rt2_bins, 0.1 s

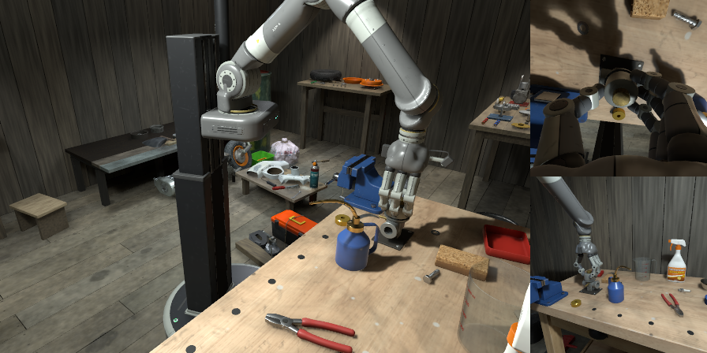R 599 -231 106, -1 0 -100, -26 -96 0, 52, tips 0 -34 175, 30 27 176, 0 41 178, -30 28 177. Camera 501 -1148 558, -26 87 -41, 96 29 1

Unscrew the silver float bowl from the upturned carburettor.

0 128 128 128 128 128 170 194 128 127 128 128 129 128 128 128 128 128 129 128
